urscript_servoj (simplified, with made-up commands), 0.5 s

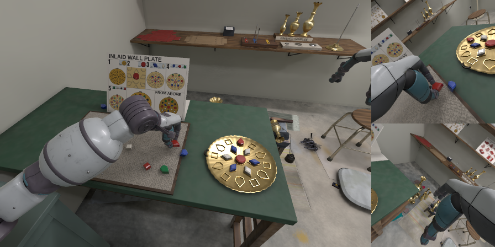R joints 56 91 -21 102 -95 64 -167, 643 -613 1140, 0 0 -100, 100 0 0, 119, tips 21 -13 152, 30 130 154, 6 130 155. L joints 72 34 -55 116 39 -77 33, 673 -7 922, 3 -3 -100, -85 53 -4, 8, tips 21 -38 153, 24 -77 155, 9 -56 79. Torso joints 467. Base. Camera 206 -9 1433, 74 -8 -67, -11 -99 0
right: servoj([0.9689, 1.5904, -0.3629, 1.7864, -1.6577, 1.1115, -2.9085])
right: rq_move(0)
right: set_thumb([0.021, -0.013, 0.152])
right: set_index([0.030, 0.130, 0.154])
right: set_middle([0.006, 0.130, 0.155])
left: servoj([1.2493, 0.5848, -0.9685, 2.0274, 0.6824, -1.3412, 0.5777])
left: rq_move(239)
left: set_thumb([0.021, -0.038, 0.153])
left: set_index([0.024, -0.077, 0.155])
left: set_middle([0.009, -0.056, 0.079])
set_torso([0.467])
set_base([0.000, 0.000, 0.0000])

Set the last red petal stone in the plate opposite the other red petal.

right: servoj([0.9694, 1.5912, -0.3625, 1.7864, -1.6565, 1.1108, -2.9087])
left: servoj([1.2939, 0.5319, -1.0315, 2.0124, 0.8978, -1.2501, 0.2805])
left: rq_move(255)
left: set_thumb([0.022, -0.050, 0.150])
left: set_index([0.025, -0.065, 0.152])
set_base([0.000, 0.000, -0.0001])
